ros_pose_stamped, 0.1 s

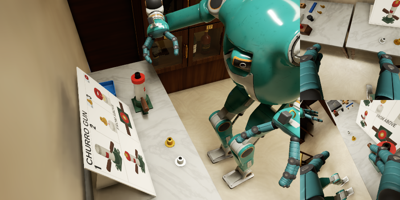R 452 -72 229, 24 81 -54, 85 -44 -28, 94, tips 0 -58 146, 12 53 147, -12 53 147. L 393 422 182, 69 10 -72, 6 -99 -8, 126, tips 0 75 145, 12 -74 147, -12 -74 147. Base. Camera 733 627 711, -21 -69 -69, -93 37 -9
right_pose: {position: {x: 0.4524, y: -0.0723, z: 0.2291}, orientation: {x: -0.782, y: -0.399, z: -0.329, w: 0.348}}
right_gripper: {position: 0.0942}
right_thumb: {thumb_x: 0.0000, thumb_y: -0.0580, thumb_z: 0.1458}
right_index: {index_x: 0.0115, index_y: 0.0534, index_z: 0.1469}
right_middle: {middle_x: -0.0115, middle_y: 0.0534, middle_z: 0.1469}
left_pose: {position: {x: 0.3926, y: 0.4223, z: 0.1821}, orientation: {x: -0.928, y: -0.014, z: -0.370, w: 0.049}}
left_gripper: {position: 0.1261}
left_thumb: {thumb_x: 0.0000, thumb_y: 0.0751, thumb_z: 0.1454}
left_index: {index_x: 0.0115, index_y: -0.0741, index_z: 0.1465}
left_middle: {middle_x: -0.0115, middle_y: -0.0741, middle_z: 0.1465}
base: {forward: 0.0000, left: 0.0000, turn_left: 0.000}

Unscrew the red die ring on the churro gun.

right_pose: {position: {x: 0.4824, y: -0.0748, z: 0.2368}, orientation: {x: -0.882, y: -0.321, z: -0.208, w: 0.277}}
right_gripper: {position: 0.0785}
right_thumb: {thumb_x: 0.0000, thumb_y: -0.0510, thumb_z: 0.1458}
right_index: {index_x: 0.0115, index_y: 0.0424, index_z: 0.1469}
right_middle: {middle_x: -0.0115, middle_y: 0.0424, middle_z: 0.1469}
left_pose: {position: {x: 0.3925, y: 0.4225, z: 0.1819}, orientation: {x: -0.928, y: -0.014, z: -0.370, w: 0.048}}
base: {forward: -0.0001, left: 0.0000, turn_left: 0.000}
